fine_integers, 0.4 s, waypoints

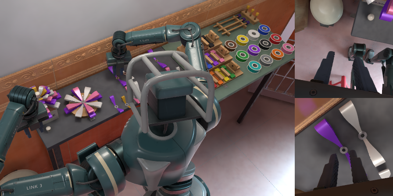R 504 -174 824, 0 1 -100, -39 -92 -1, 22. L 340 305 949, 1 0 -100, -6 -100 0, 35. Base. Camera -297 422 1943, 42 -44 -79, -61 -78 11
50402,-17362,82380,-30744,6172,18,2182,34013,30494,94887,31385,-867,109,3470,0,0,0

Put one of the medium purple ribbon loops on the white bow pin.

50483,-17353,79434,-30823,5769,19,2182,34014,30493,94890,31385,-868,110,3470,-10,-3,1
